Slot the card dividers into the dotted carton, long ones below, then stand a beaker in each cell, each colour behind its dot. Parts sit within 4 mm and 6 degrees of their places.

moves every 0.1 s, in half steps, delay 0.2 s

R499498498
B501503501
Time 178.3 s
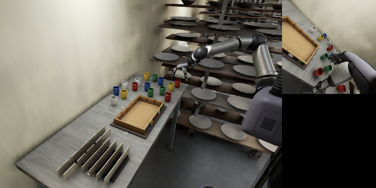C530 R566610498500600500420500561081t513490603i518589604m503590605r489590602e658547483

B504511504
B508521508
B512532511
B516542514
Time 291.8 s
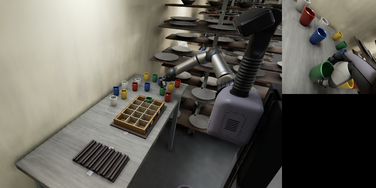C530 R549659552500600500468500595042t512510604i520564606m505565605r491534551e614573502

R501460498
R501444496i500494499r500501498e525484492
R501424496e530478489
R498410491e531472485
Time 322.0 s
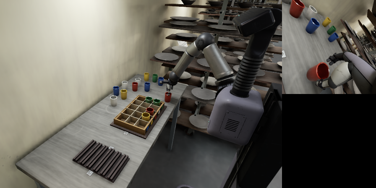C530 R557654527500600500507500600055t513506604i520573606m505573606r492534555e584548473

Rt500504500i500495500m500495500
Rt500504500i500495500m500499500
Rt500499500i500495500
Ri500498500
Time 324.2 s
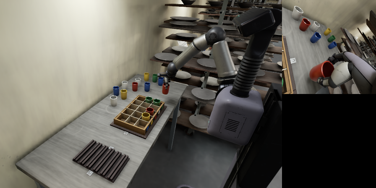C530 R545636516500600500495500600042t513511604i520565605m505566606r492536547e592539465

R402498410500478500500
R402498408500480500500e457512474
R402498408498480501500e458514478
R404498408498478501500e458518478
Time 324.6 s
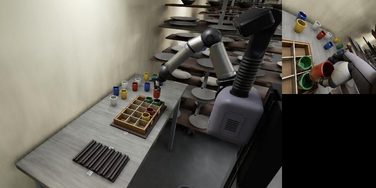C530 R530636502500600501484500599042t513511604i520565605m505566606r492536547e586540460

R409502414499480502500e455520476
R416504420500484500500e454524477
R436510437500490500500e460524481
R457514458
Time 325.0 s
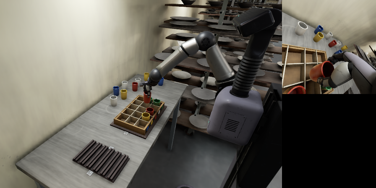C530 R513636486500600500471500596042t513511604i520565605m505566606r492536547e578543455

hold
R494504492
hold
hold
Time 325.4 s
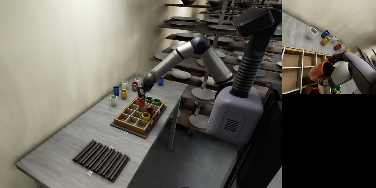C530 R506639478500600500468500595042t513511604i520565605m505566606r492536547e572546452

Rt502512498i499495499
hold
hold
hold
R502496499
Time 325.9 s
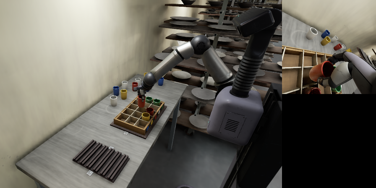C530 R506639478500600500468500595042t514511604i520565605m505566606r492536547e572546452

hold
R502498499
hold
Rt500512499
hold
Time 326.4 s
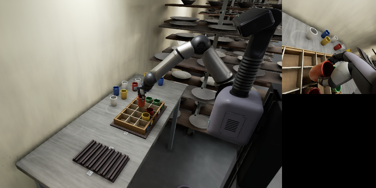C530 R506639479500600500468500595042t514511604i520565605m505566606r492536547e572546452

R501506498
R501522496503500497500
R501546496503500495500
R499570496
R499580498e456542493
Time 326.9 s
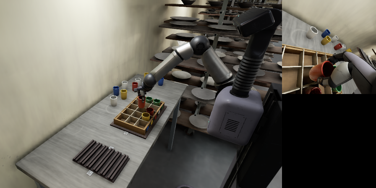C530 R506642478502600501468500595042t514511604i520565605m505566606r492536547e570548451

R501572498e462540496
R501554498
R502534499
R501516498
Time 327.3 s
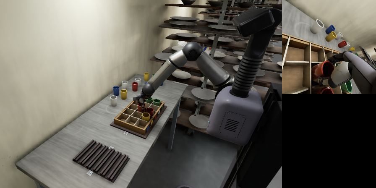C530 R506656478502600501469500595042t514511604i520565605m505566606r492536547e563555450

hold
R502500499t499512499
hold
hold
hold
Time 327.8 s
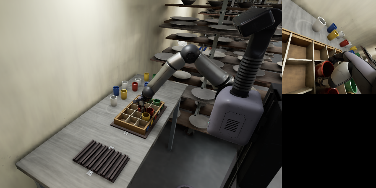C530 R506658478502600501468500595042t513511604i520565605m505566605r492536547e562557449

Rt500506499i500497500m500497499
R501498498t501500500i500500501m500499500
Rt500498500i500502500m500502500
Rt500497500i500503500m500503500
Rt500496500i500504499m500504500
Rt500493500i500508500m500508500r500499502
Ri500508500m500508500r500499504
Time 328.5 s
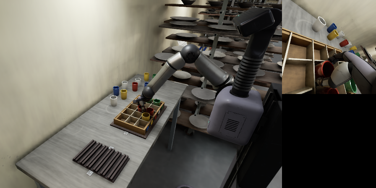C530 R506658478502600501468500595047t513508604i520568605m505569606r492536547e562557449

Rr500498505
Rm500502500r500499505
Rr500499504
Rr500500503
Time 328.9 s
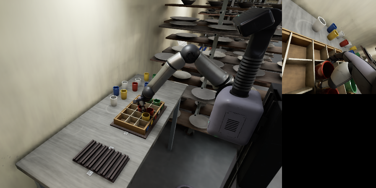C530 R506658478502600501468500595062t513502604i520576605m505577606r492534552e562557449

R501494498
R501486498
R501474498
R503460505
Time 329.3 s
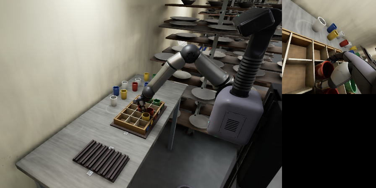C530 R506657478502600501468500595062t513502604i520576605m505577606r492534555e562556449

R503446513
R508448539
R513460574500498500500e534484551
R517476606500496500500
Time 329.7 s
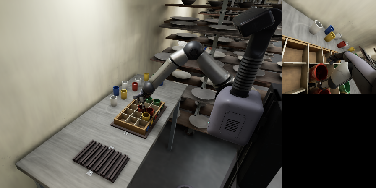C530 R506650480502600501468500595062t513502604i520576605m505577606r492534555e565553450

R520488625499494502500
R523496632499492502500
R523498632499492502500e532522583
R523500632e535530586
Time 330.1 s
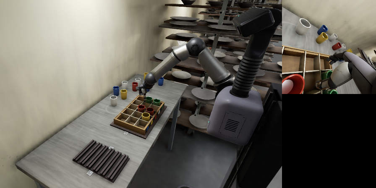C530 R509646499502600501466500594062t513502604i520576605m505577606r492534555e570551461

R523500632499494502500
R520500634499494502500
R521498632501492502500
R521498632502494501500
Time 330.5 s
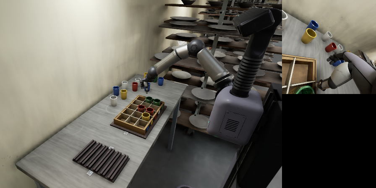C530 R513646523501600500462501592062t513502604i520576605m505577606r492534555e576556476

R521496630502494501500
R522500628500494500500
R521504624499494502500
R520510605
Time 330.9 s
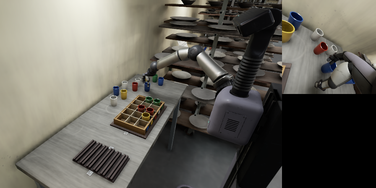C530 R516646548501600500458501591062t513502604i520576605m505577606r492534555e582567489

R516516573
R509516537504498501500
R503510513
R501502502
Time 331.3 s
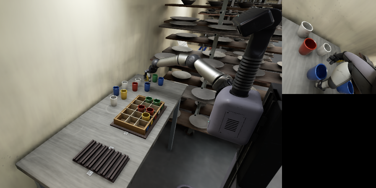C530 R518649565500600499456501590062t513502604i520576605m505577606r492534555e584582497

hold
R501496498500500500500
hold
hold
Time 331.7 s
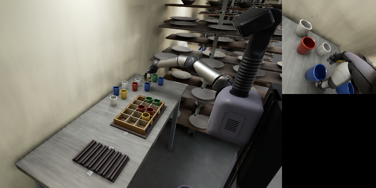C530 R519650566500600500456500590062t513502604i520576605m505577606r492534555e583585497

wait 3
R499498496
hold
hold
R501496496
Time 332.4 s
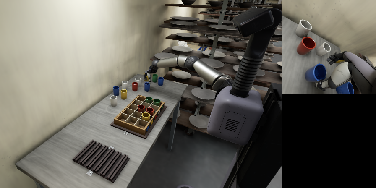C530 R518650566500600500456500590062t513502604i520576605m505577606r492534555e583585497

hold
hold
R501512498t500505500i500496500m500496500
R501528498i500495500m500495500
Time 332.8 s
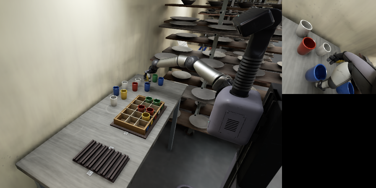C530 R518650566500600500456500590062t513502604i520576605m505577606r492534555e583585497

R501540498t500505500i500495500
R501540498t499505500i500495500m500495500
R501530498t499505500i500495500m500495500
R501518498t500505500i500495500m500495500
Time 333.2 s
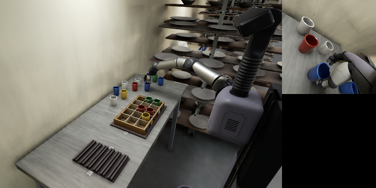C530 R518656566500600500456500590051t513507604i520571605m505572606r492534555e582588497

Rt500504500i500495500m500495500
R501502496t500499500i500495500m500495500
Rt500502500i499499500m500498499
Rt501508500i499498500m500498499r500500499
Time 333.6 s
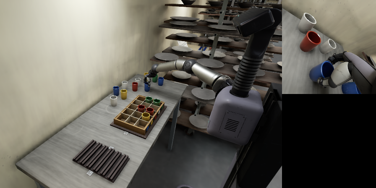C530 R518659566500600500456500590044t512510605i520566605m505567606r492534555e581590497

Rt501514499i499497500m500497499r500500497
Ri500496499m500496499
Ri500494499m500494499
Rt500512498i500493499r500500498
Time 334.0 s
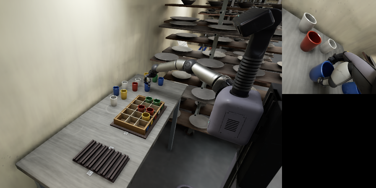C530 R518659566500600500456500590042t513511605i520566606m505567605r492534553e581590497

Rr500500498
R501496498r500500498
R501488498
R501476498r500501498
R501456498
R501438496e518470503
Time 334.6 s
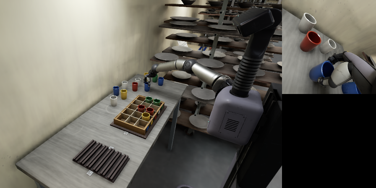C530 R518658566500600500456500590042t512511604i521566605m505566605r492534550e581590497

R500416494r500501498
R499406487
R492414461500502500500
R484434429
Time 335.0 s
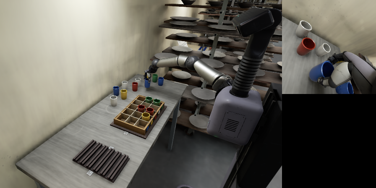C530 R518645566500600500456500590042t512512604i521566605m505566605r492535547e584582497

R475460398500504500500
R474480381500504500500
R472492371500504500500e488428451
R473496369500504500500e481436445
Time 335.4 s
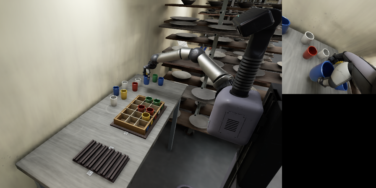C530 R514636550500600500457500591042t512512604i521566605m505566605r492536547e585567491

R473496369500506500500e474446441
R472498371
R471498370498506499500
R471498370
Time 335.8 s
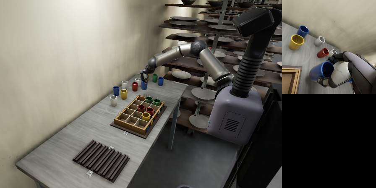C530 R509636527499600500460499592042t512512604i521566605m505566605r492536547e581556481

R471496370500504500500e467472431
R471498368501504498500e468478434
R469498368500504500500e468484434
R469498368500504500500e469488432
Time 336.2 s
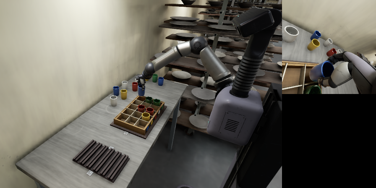C530 R505636507499600500462500593042t512512604i521566605m505566605r492536547e577552471

R469498369500504500500e469494432
R471498370500504500500e471498432
R471498370498504499500e470504434
R471498370498504499500e472508435
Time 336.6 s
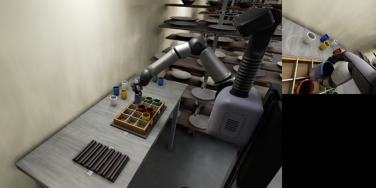C530 R500636483500600501465499594042t512512604i521566605m505566605r492536547e571549458

R471500374500504500500e471514436
R475506384500504500500e474520452
R480510412e475522477
R488514445e482520491
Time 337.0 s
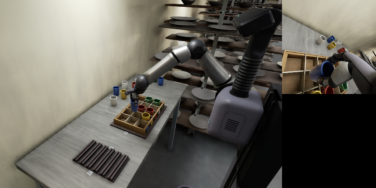C530 R495636460500600500467500595042t512512604i521566605m505566605r492536547e566550446

R495510474
hold
R501500496
hold
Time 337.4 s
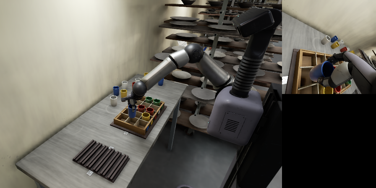C530 R492639451500600500468500595042t512512604i521566605m505566605r492536547e563554442

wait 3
R502498501
Rt502512498i499494499r500501500
R502498501
hold
hold
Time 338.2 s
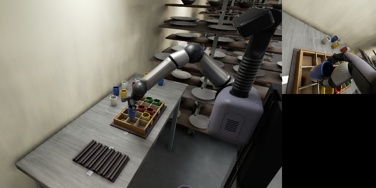C530 R493639451500600500468500595042t513512604i520566605m505566605r492536547e563554442

R501516498501500498500e491510510
R501534496e481524516
R501560496501500498500e473538518
R501576498t499512499e470548519
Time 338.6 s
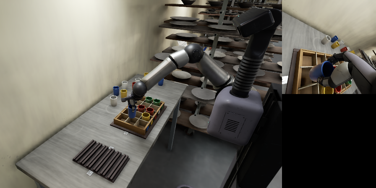C530 R493640451501600500468500595042t514512604i520566605m505566605r492537547e561556444

R501576498e472548513
R501562498e478540506
R502542499e484528504
R502524499e490520508
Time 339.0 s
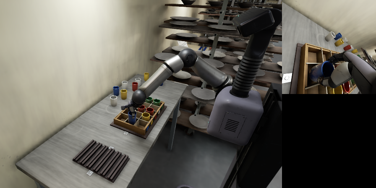C530 R493652450501600500468500595042t513511604i520566605m505566605r492537547e558562446

R502510499e494510507
Re497506505
hold
hold
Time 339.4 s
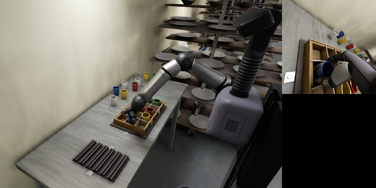C530 R493658450501600500468500595042t512511604i520566605m505566605r492537547e555566447

Rt501509499i499496500m500496500
Rt500503500i500498500m500499500
Rt500499500i500501500m500501500
Rt500498500i500502500m500502500
Rt500497500i500503500m500503500
Rt500496500i500504500m500504500
Rt500492500i500509500m500508500r500499504
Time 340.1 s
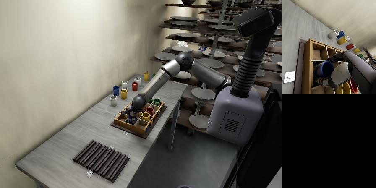C530 R493658450501600500468500595047t513509605i520569605m505569606r492537547e555566447

Rr500498505
Rr500498506
Rr500499505
hold
R500494500
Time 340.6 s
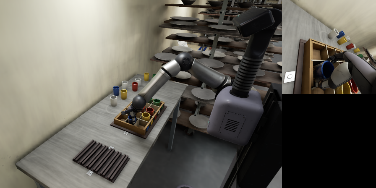C530 R493658450501600500468500595061t512502605i520576605m505576606r492535552e555566447

R500490500
R501482498
R501472498r500499501
R502456499
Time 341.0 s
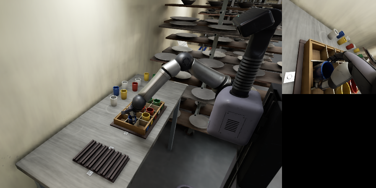C530 R493657451501600500468500595063t513501605i520577605m505576605r492534555e556566447

R502442499
R502442499
R501454498
R501474498
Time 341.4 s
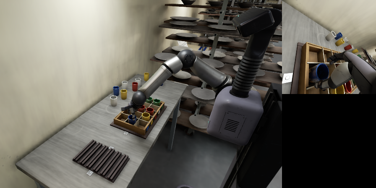C530 R493651450501600500468500595063t513501605i520577605m505576605r492533556e558562448

hold
R500496500
hold
hold
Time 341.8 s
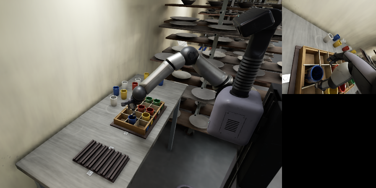C530 R493645450501600500468500595063t513501605i520577605m505576605r492533556e560559448

hold
B505494500
B512483501
B521471501
B528462501
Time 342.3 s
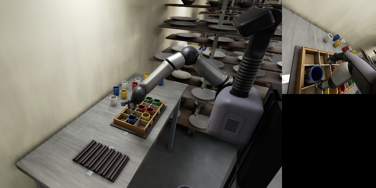C530 R493644451501600501468500595063t513501605i520577605m505576605r492533556e560559449

R500502508 B533456502
B535453502
B535453502
B532456501
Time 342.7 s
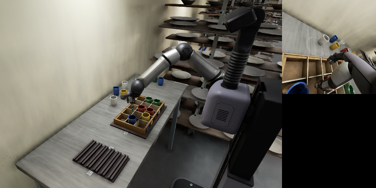C530 R489645470501600500468500595063t513501605i520577605m505576605r492533556e556559468

B527463501
B520473501
B512484501
hold
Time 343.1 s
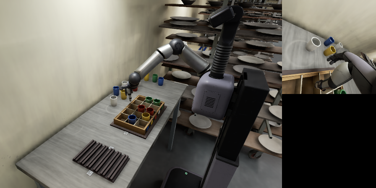C530 R485645494501600500467500595063t513501605i520577605m505576605r492533556e552559491

hold
hold
hold
hold
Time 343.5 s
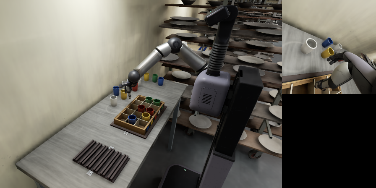C530 R484645497501600500467500594063t513501605i520577605m505576605r492533556e551559495

hold
hold
hold
R497498510
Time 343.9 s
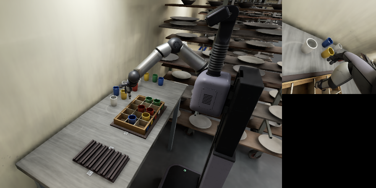C530 R484645498501600500467500594063t513501605i520577605m505576605r492533556e551559495

R493498527
R483500557
R474500580
R469502601
